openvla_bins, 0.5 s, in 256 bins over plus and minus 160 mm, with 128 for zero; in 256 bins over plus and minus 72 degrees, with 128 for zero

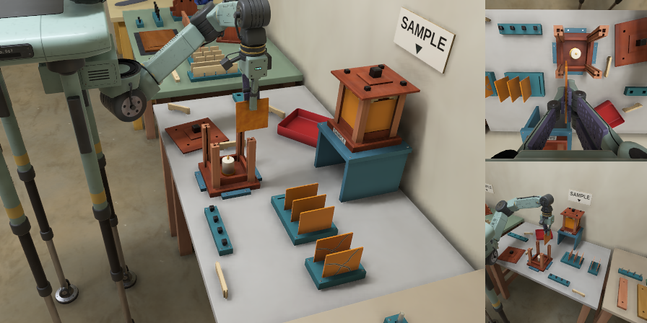R 27 -159 1212, 0 81 59, -30 -56 77, 2. Base. Camera 859, 2 -81 -59

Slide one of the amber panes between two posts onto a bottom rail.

69 106 169 129 127 128 0 128 128 128
